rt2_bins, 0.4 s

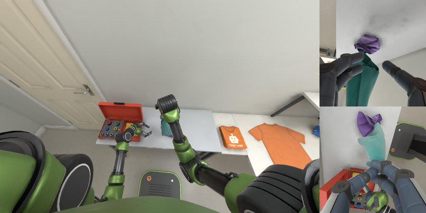R 472 13 341, 0 0 -100, -95 -30 0, 0, tips 0 1 144, 12 5 148, -12 -3 144. L 448 119 157, 29 -67 -68, 92 39 0, 32, tips 0 25 145, 12 -24 147, -12 -24 147. Base. Camera 106 0 951, 59 5 -81, 8 -100 0

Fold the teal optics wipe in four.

0 128 131 128 127 128 128 255 128 128 128 128 128 128 128 128 128 128 130 128 127 128 128 190 128 128 128 128 128 128 128 128 128 128 129 128
